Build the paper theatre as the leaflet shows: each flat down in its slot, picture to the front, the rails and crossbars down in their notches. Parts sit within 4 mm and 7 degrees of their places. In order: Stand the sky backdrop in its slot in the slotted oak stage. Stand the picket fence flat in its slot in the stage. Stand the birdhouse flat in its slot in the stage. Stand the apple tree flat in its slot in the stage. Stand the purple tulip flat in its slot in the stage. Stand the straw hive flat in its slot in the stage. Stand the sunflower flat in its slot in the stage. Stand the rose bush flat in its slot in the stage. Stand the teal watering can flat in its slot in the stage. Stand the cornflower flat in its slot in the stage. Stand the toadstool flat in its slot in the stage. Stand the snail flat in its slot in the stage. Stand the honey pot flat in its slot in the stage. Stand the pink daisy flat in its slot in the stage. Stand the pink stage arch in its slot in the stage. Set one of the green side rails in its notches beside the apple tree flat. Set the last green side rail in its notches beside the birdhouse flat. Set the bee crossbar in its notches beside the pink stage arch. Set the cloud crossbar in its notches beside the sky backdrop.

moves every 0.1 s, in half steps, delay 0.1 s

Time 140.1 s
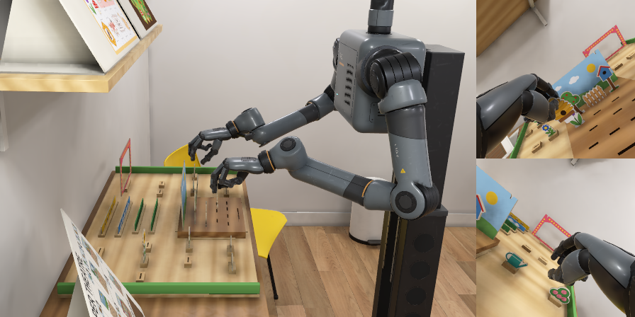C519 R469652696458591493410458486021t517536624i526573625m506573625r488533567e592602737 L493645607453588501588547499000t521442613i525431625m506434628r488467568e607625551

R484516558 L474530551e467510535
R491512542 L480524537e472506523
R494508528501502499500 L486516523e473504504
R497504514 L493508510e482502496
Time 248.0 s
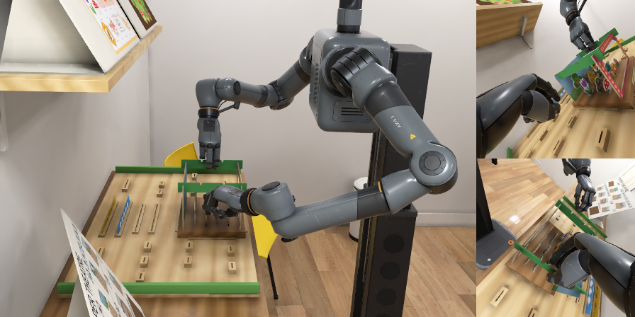C519 R483638648495598521507521403017t517529624i525562625m506562625r488533567e537601728 L491648568460585534565553445005t519448619i526427625m506427625r488467568e606596522

R501450513482522507500 L435492534494486489500
R500452523480522508500 L425494541496484487500
R501468533482520507500 L428496541496486487500
R501484538484516504500 L438500537496486490500
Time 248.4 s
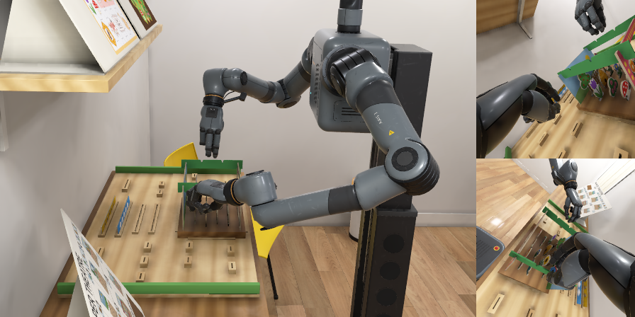C519 R483628650492599509491508401016t517529624i525562625m506562625r488533567e544601733 L479648575464589529574546450005t519448619i526427625m506427625r488467568e587591509

R504492541486514503500 L442500530496486490500e363436473
R506498545484518504500 L438502531497484489500e383468498
R508502551483520506500 L432506537494482486500e391494515
R508508554482520507500 L422508541493482484500e392506528
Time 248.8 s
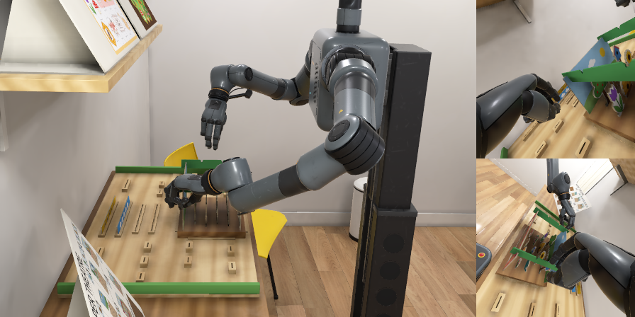C519 R484626658489599498479496402016t517529624i525562625m506562625r488533567e558599739 L465648582469592523582538458005t519448619i526427625m506427625r488467568e556578502

R508516557479522507500 L415508548493482484500e390508539
R507524555479524507500 L412508551493480484500
R508530554479524507500 L412510554493480484500
R508534551479522507500 L415514554493480484500
